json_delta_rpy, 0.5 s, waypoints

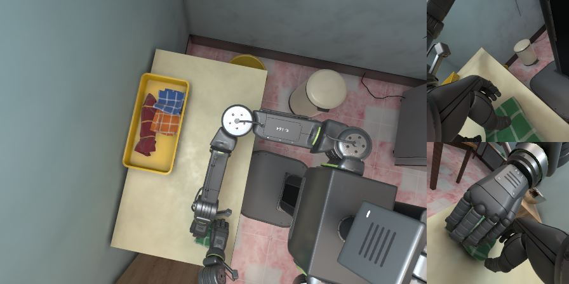R 386 179 55, 0 1 -100, -1 100 1, 42, tips 13 13 105, 18 67 105, 3 67 105, -10 67 103, -23 68 92. L 311 185 54, 0 -1 -100, -1 100 -1, 42, tips 13 -12 104, 18 -67 105, 3 -67 105, -10 -67 102, -23 -68 92. Base. Camera 417 -69 995, 2 -7 -100, -96 -27 0

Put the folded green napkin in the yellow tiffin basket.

{"right": {"position": {"x": -4.3, "y": -2.4, "z": -41.7}, "thumb": {"thumb_x": 0.1, "thumb_y": -0.2, "thumb_z": 0.0}, "index": {"index_x": 0.0, "index_y": 0.3, "index_z": 0.0}, "middle": {"middle_x": 0.0, "middle_y": 0.1, "middle_z": 0.0}, "ring": {"ring_x": 0.0, "ring_y": 0.2, "ring_z": 0.0}, "little": {"little_x": 0.1, "little_y": 0.2, "little_z": 0.0}}, "left": {"position": {"x": -4.2, "y": -5.4, "z": -41.5}, "thumb": {"thumb_x": 0.1, "thumb_y": 0.2, "thumb_z": 0.0}, "index": {"index_x": 0.0, "index_y": -0.1, "index_z": 0.0}, "middle": {"middle_x": 0.0, "middle_y": -0.1, "middle_z": 0.0}, "ring": {"ring_x": 0.0, "ring_y": -0.2, "ring_z": 0.0}, "little": {"little_x": 0.1, "little_y": -0.2, "little_z": 0.0}}}
